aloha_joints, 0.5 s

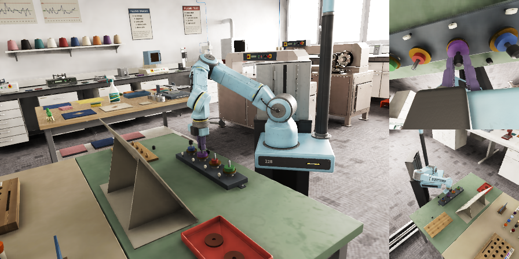R joints -77 -60 -97 125 -91 81 33, 321 -303 85, -1 0 -100, -64 -77 1, 15. Torso joints 525. Base. Camera 1317 25 481, -90 -32 -29, -31 95 -8
[-1.349, -1.042, -1.699, 2.182, -1.584, 1.407, 0.570, 0.21, 0.525, 0.000, 0.000, 0.000]

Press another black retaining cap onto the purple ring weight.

[-1.346, -1.042, -1.697, 2.178, -1.578, 1.407, 0.562, 0.36, 0.525, 0.000, 0.000, 0.000]
